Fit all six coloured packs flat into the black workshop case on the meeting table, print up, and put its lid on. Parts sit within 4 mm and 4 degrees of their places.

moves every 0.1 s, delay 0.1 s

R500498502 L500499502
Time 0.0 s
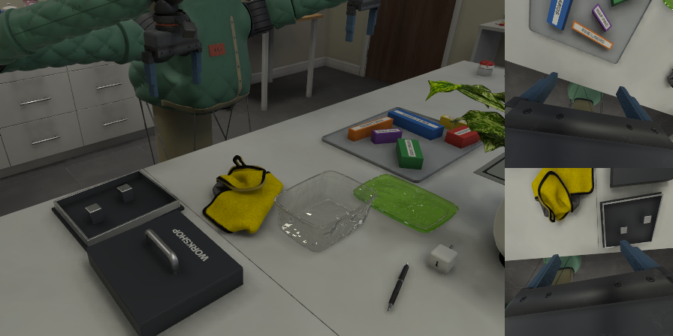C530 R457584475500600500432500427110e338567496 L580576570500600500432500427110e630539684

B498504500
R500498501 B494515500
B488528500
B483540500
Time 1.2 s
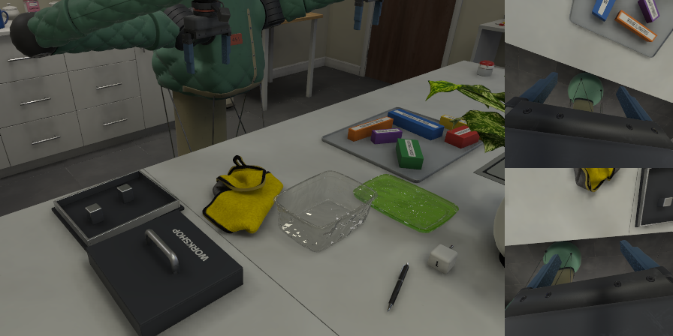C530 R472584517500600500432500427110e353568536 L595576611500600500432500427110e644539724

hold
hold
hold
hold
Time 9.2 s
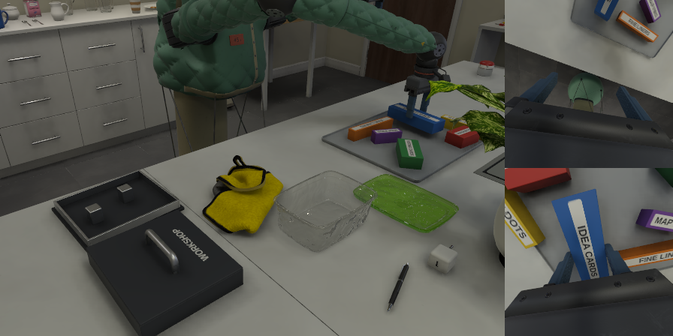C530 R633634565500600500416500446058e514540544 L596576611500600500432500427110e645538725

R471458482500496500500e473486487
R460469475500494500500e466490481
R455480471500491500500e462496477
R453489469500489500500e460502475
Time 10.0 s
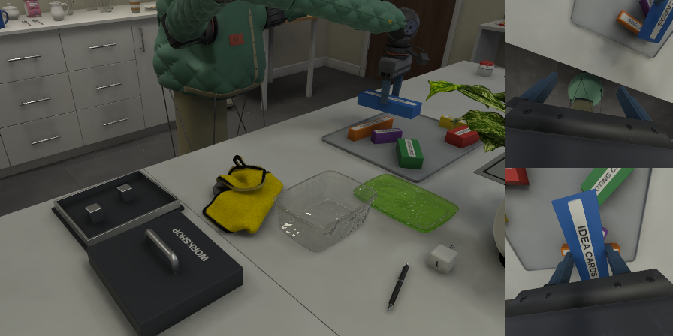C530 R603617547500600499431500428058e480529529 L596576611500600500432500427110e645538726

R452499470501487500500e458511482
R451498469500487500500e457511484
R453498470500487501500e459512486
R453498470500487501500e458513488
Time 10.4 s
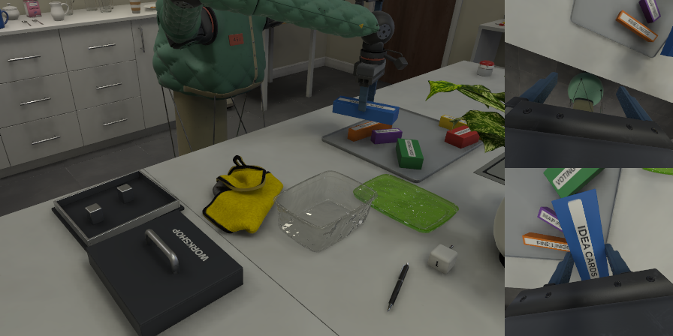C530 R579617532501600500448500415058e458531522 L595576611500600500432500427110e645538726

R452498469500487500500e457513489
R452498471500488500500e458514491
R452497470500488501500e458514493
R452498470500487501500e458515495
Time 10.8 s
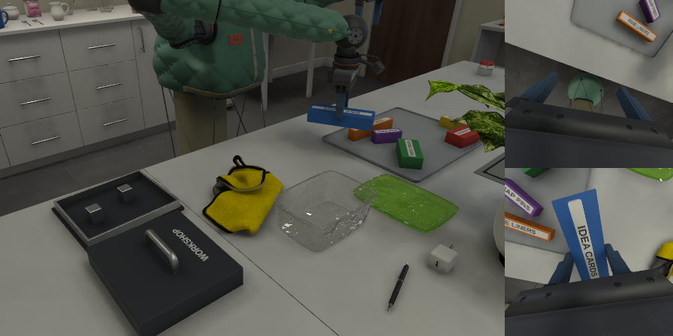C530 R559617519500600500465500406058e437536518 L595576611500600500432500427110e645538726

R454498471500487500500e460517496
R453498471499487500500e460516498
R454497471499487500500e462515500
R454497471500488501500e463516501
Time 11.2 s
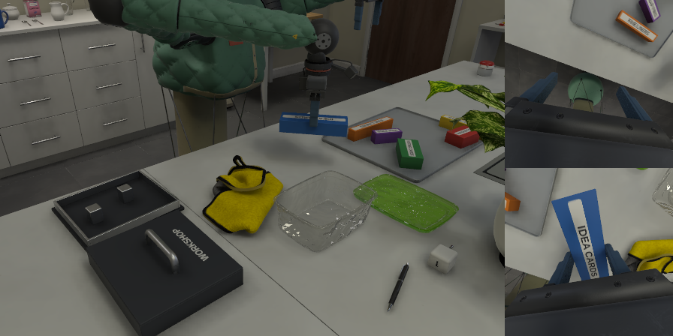C530 R538617507501600500484500401058e415542517 L595576611500600500432500427110e645538726

R453497471500488501500e464518502
R453498471500487500500e464517504
R453498471500487500500
R453497470500487500500e466527504
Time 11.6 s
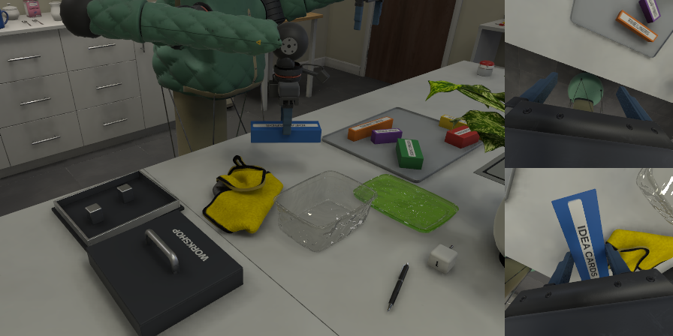C530 R518617494501600500503500400058e396549519 L595576611500600500432500427110e645539726

R453497470499487501500e468527505
R452498470499487501500e470523507
R453497472500488500500e474517508
R454497471500488500500e474516509
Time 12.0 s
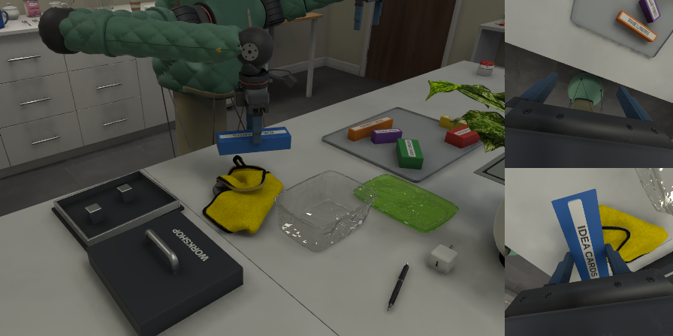C530 R498617481500600500522500403058e380560523 L595576611500600500432500427110e645539726

R454497471499487500500e477514509
R453498471499487501500e479513509
R453497471500487501500e482513508
R453497470500487500500e483513508
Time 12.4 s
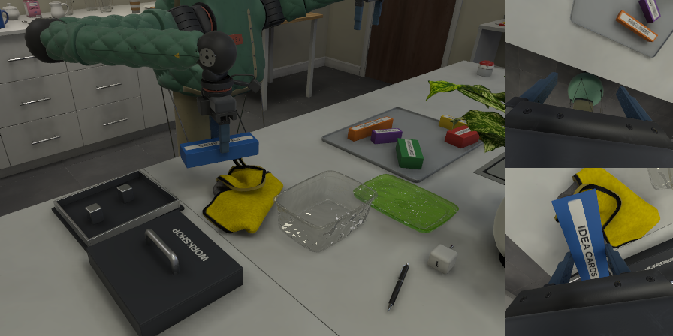C530 R478617469500600500540500408058e367567528 L595576611500600500432500427110e645539726

R453497470499487500500e486511507
R454498471499488500500e486509508
R454498472500488501500
R453501471500489501500
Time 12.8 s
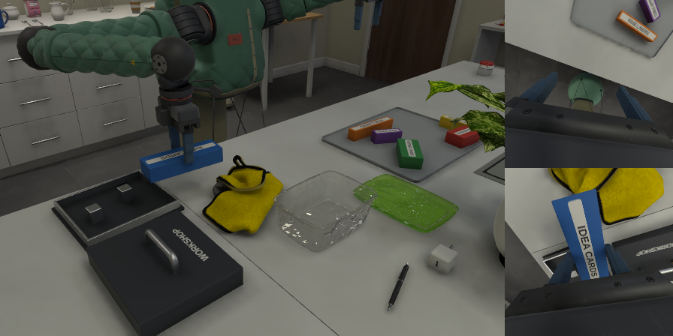C530 R457617456501600500557500418058e358574533 L595576611500600500432500427110e645539726

R454504471499491500500
R457511473499494500500
R465515478499497500500
R476517486
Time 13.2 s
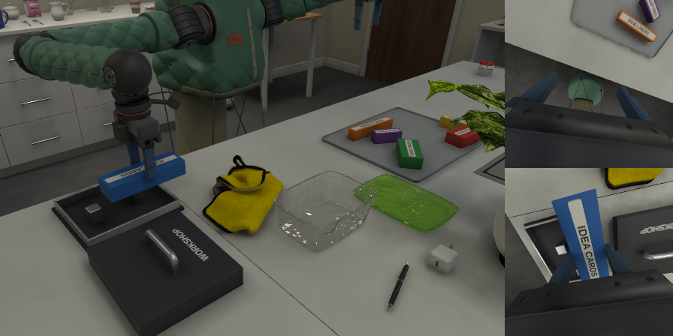C530 R438621444500600500566500425058e353578537 L595576611500600500432500427110e645539726

R487516493500499500500
R496510498
R499505500
R500500501
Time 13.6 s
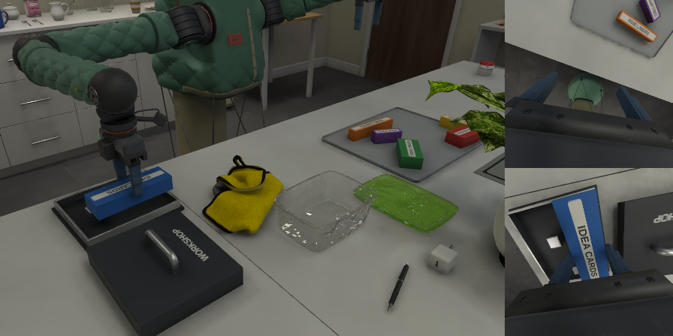C530 R433628441500600500567500426058e351580538 L595576611500600500432500427110e645539726

R500499502
hold
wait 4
R501497502
R502496503
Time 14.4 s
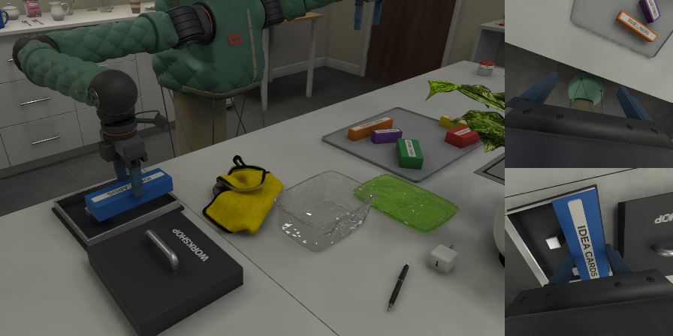C530 R433629441500600500567500426058e351580538 L595576611500600500432500427110e645539726

hold
hold
hold
R499501502
R499505503
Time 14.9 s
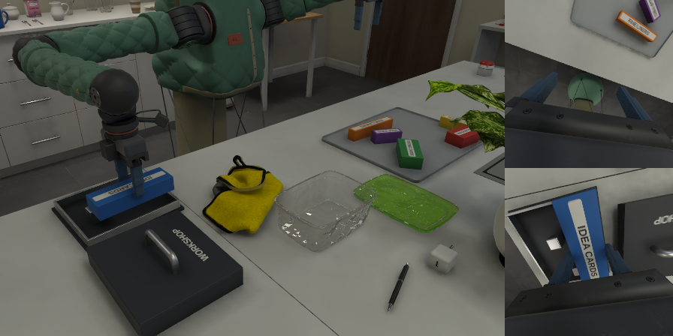C530 R434629441500600500567500426058e351580538 L595576611500600500432500427110e645539726

R500507503
R500508502
R500509502
R500510501
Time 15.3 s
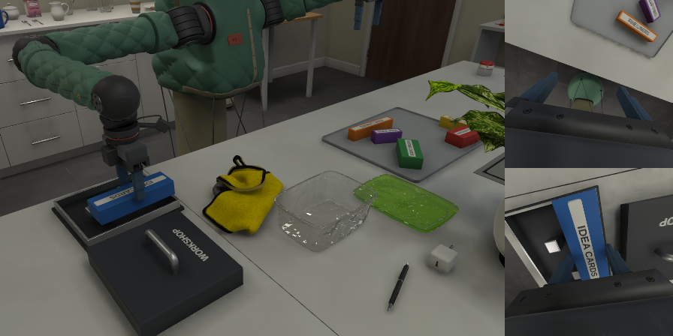C530 R434633442500600500567500426058e351581538 L595576611500600500432500427110e645539726

R500511501
R499511501
R499509502
R500507502
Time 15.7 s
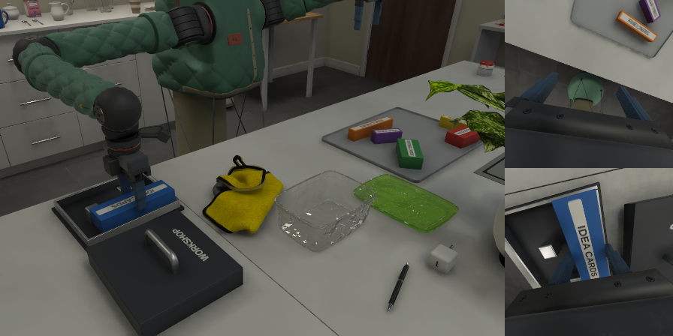C530 R434638442500600500567500426058e351582538 L595576611500600500432500427110e645539726

hold
R500499501
hold
hold
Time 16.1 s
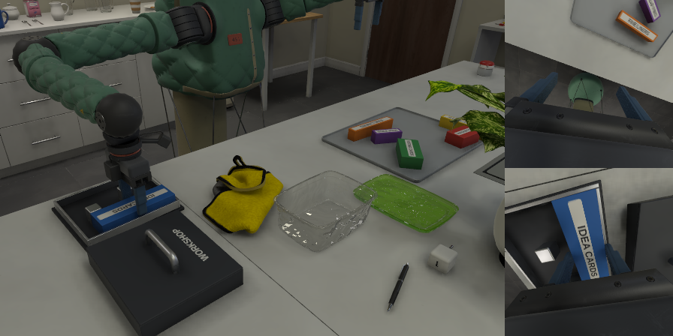C530 R434641442500600500567500426058e351582538 L595576611500600500432500427110e645539726

R500498501500500500510
R500498501500500500506
hold
hold
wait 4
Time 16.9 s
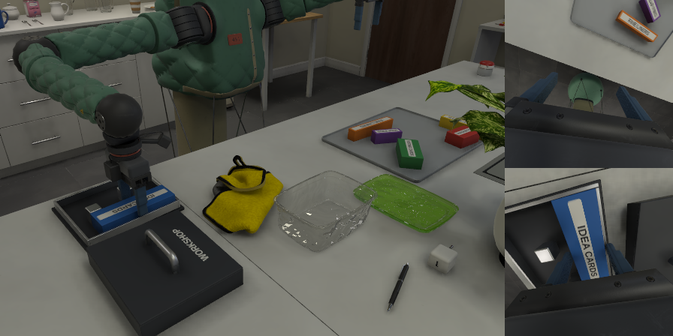C530 R434641442500600500567500426064e351582538 L595576611500600500432500427110e645539726

R500496502
R500490502
R501482502
R508470505
R517461509
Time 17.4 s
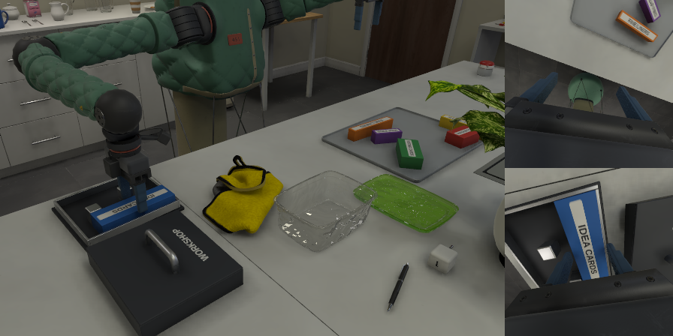C530 R434638442500600500567500426064e351582538 L595576611500600500432500427110e645539726

R530463515500501500500
R542472520e521482487
R550481524500501501500e524480485
R552488525500501500509e527479484
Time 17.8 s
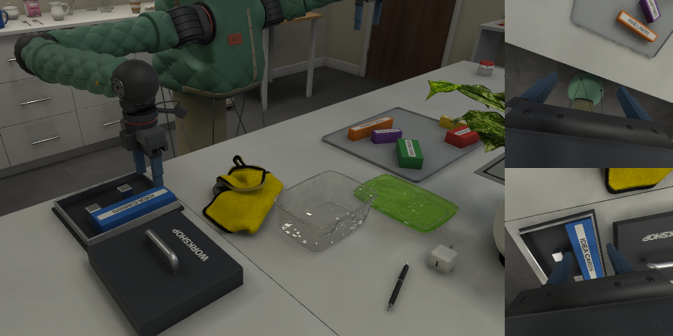C530 R446625447500600500566500425064e355578535 L595576611500600500432500427110e645539726

R551496525500501500500
R551496524500502500500
R551498525
R551498525500501499500
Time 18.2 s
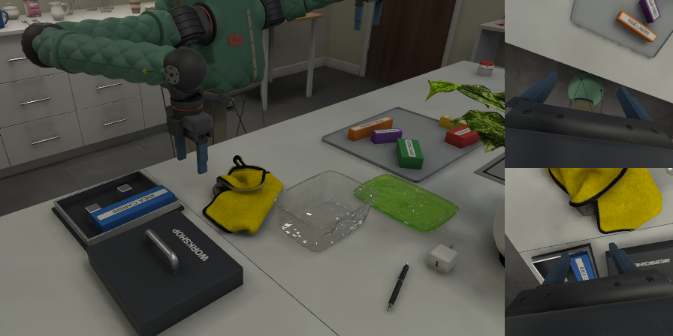C530 R468622457499600500565500424073e364570530 L595576611500600500432500427110e645539726

R552498525500501499500e537481484
R552498525500502500500e538480485
R552497525500502500500e542480485
R551499525e542484486
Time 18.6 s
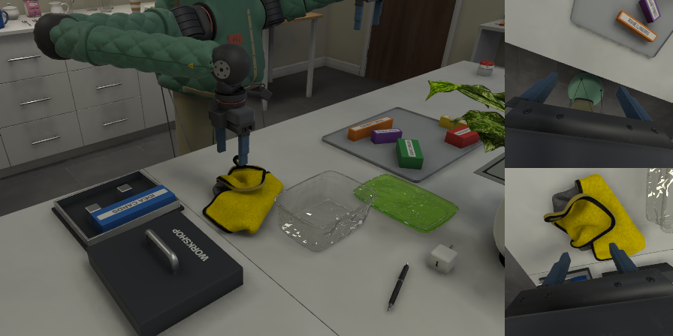C530 R490622466499600500563500422073e377563524 L595576611500600500432500427110e645539726

R552498525500501499500e545483487
R552498525500502499500
R551498525
R552498525500501500500e550488490
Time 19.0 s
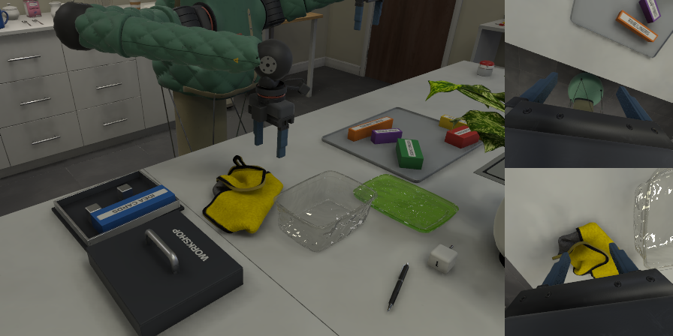C530 R512622476500600500561500421073e393556519 L595576611500600500432500427110e645539726

R551498525500501500500e552487492
R551497525500502499500e551488494
R552498525500502499500e553491495
R553498525e556494496
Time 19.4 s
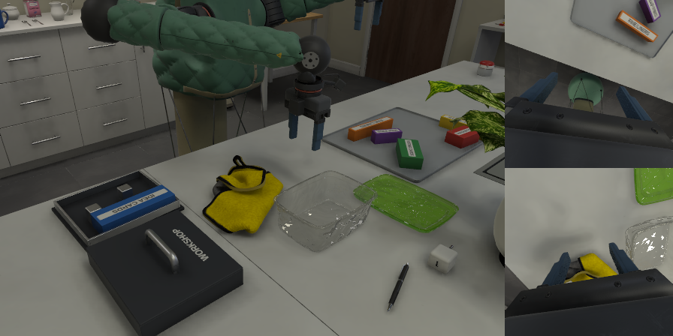C530 R535622485500600500560500420073e412551515 L595576611500600500432500427110e645539726

R551498525500501500500e556495498
R552498526500502500500e557494501
R552498525e557496503
R552498525500501499500e557499504
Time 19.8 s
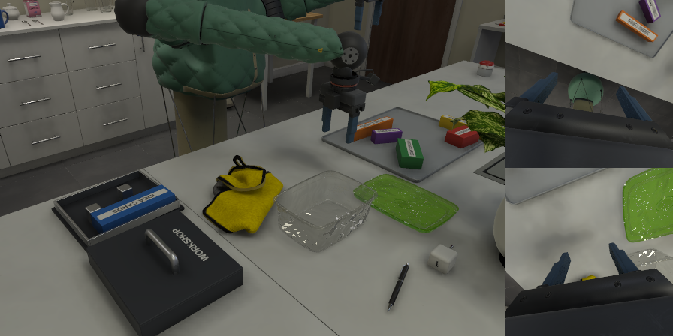C530 R557622495499600500558500418073e433547514 L595576611500600500432500427110e645538726

R552497525500502499500e558500506
R551498525e559502508
R552499525499501500500e560503511
R552498524e558504513
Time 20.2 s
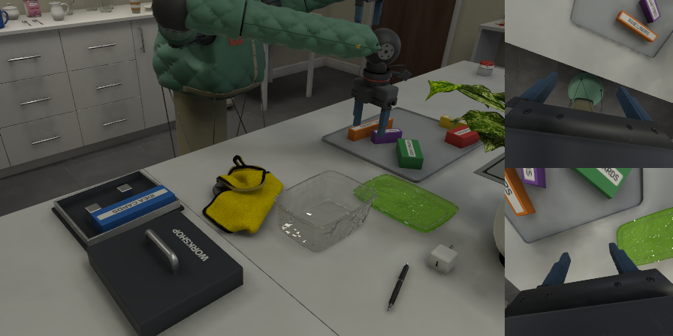C530 R577622504500600500556500417073e455545517 L595576611500600500432500427110e645538725

R553498526500502499500e559506515
R550499525e557507517
R550498524e558508520
R552498525500501500500e559511523
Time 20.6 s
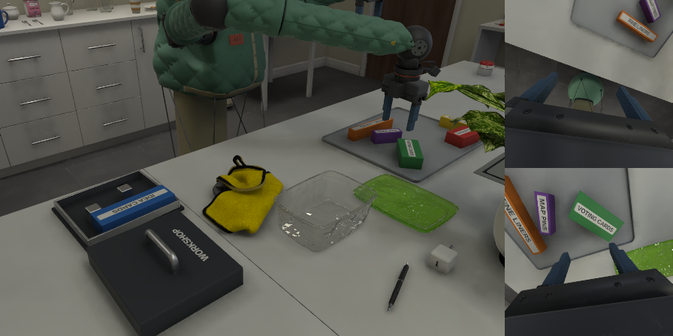C530 R602622514500600500554500416073e477545522 L595576611500600500432500427110e645538726

R551499525500502500500e559513525
R551498524499502499500e557514527
R551498524499502499500e558515531
R551499524e559518535
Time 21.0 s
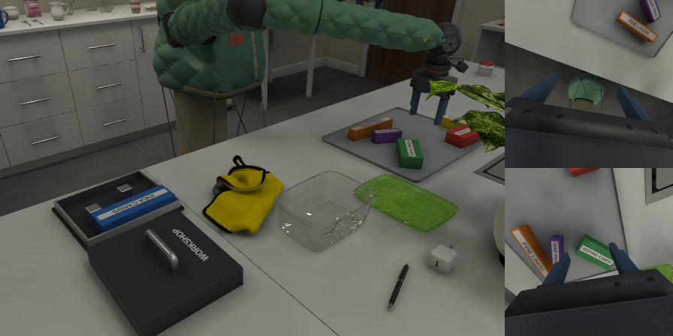C530 R624622524499600500552500415073e499547531 L596576611500600500432500427110e645538726

R551500525e561520539
R550501524500501499500
R546503521
R541506519
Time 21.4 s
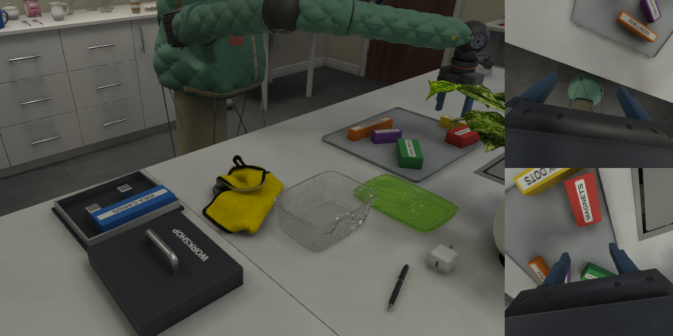C530 R647623534499600500551500414073e521552545 L596576611500600500432500427110e645538726

R531509515
R519510509e532522531
R508508504e522517521
R502503502
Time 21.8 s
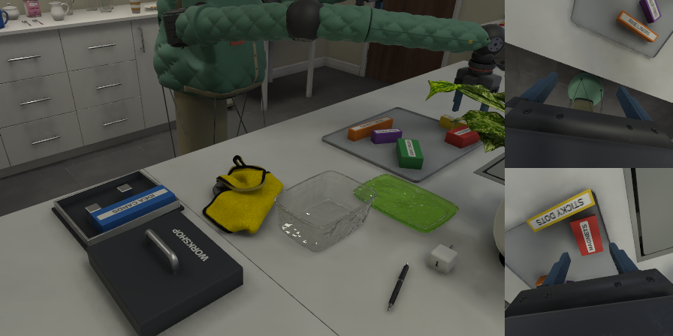C530 R661627540500600500550501414073e535559558 L596576611500600500432500427110e645538725

R499501500
hold
hold
R498499500
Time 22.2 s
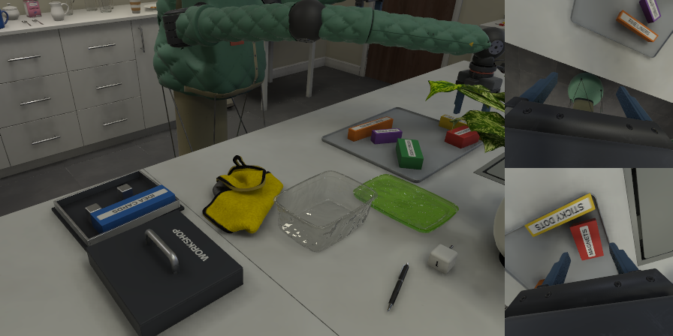C530 R663628541500600500550500414073e536560559 L595576611500600500432500427110e644538725

hold
hold
R498505500
R498513500500499500500
R498524501500498500500
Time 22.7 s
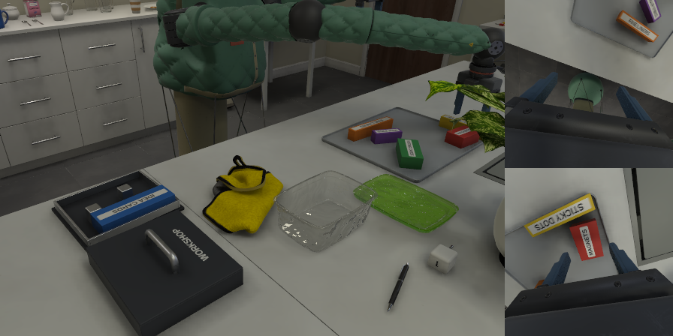C530 R663629541500600500550500414073e536561559 L596576611500600500432500427110e645538725

R498528501500497500500
R498523501
R498515500
R498505500
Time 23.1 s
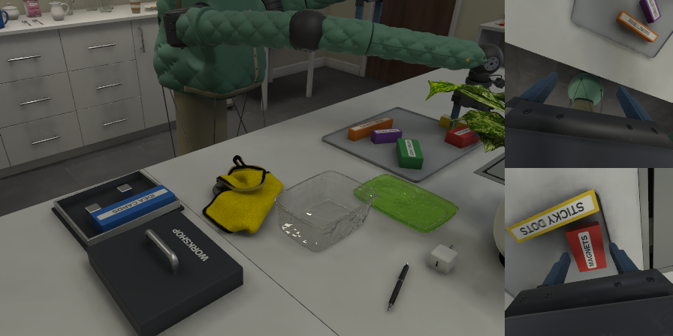C530 R663640541500600500553500415073e537567558 L596576611500600500432500427110e645538725

hold
R498498501
hold
R498499500500500500460
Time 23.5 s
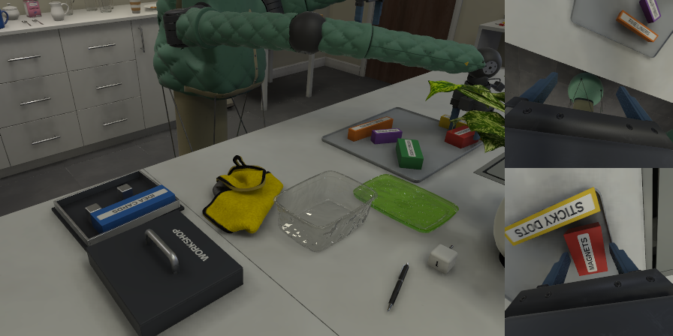C530 R662642541500600500553500415073e537568558 L596576611500600500432500427110e645538725

R498498500500500500460
R498498500499500500460
R498498500499500500460
R498498500500500500490
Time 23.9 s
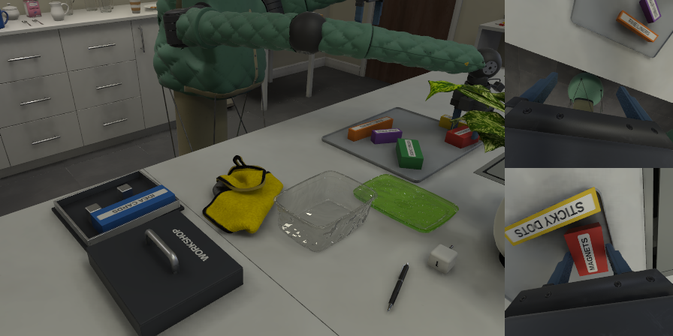C530 R662642541500600500553500415058e537568558 L596576611500600500432500427110e645538725

R498498500500500500490
R498497500500500500490e509509511
R498491500e510504512
R498483500
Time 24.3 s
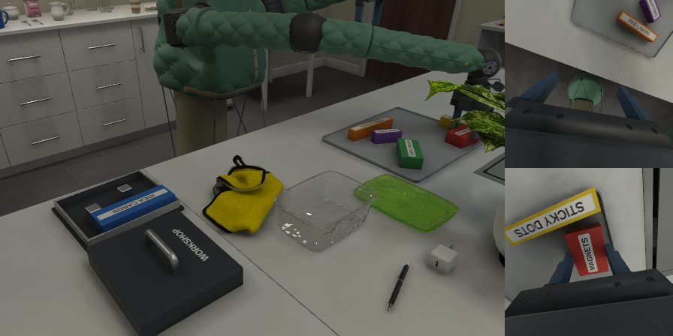C530 R662642541500600500553500415057e537568558 L596576611500600500432500427110e645538725

R496467500
R491457498
R479454494500502499500e489480490
R466459490500504500500e476477480
